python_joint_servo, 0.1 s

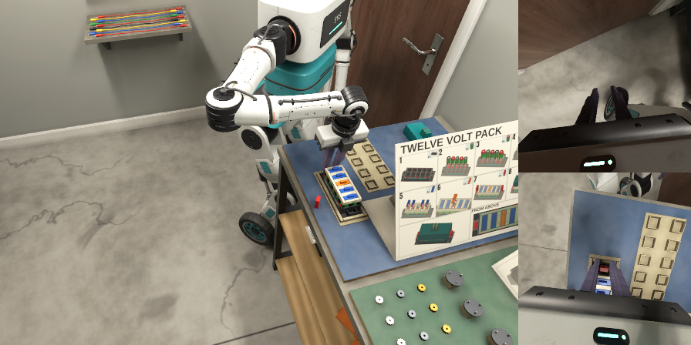R joints 92 82 -93 124 98 -90 -95, 323 -335 915, -10 9 -99, 67 74 0, 24. L joints -1 37 -75 57 -159 23 -87, 109 331 369, 0 0 -100, 57 -82 0, 30. Torso joints 347. Base. Camera 524 -1048 1672, -36 57 -74, 84 54 0
right.servo_j([1.611, 1.428, -1.615, 2.168, 1.706, -1.576, -1.664])
right.gripper.move(0.024)
left.servo_j([-0.015, 0.642, -1.314, 1.001, -2.781, 0.394, -1.511])
left.gripper.move(0.030)
torso.move(0.347)
base.move(0.000, 0.000, 0.000)

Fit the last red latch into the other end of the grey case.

right.servo_j([1.653, 1.426, -1.566, 2.168, 1.758, -1.644, -1.642])
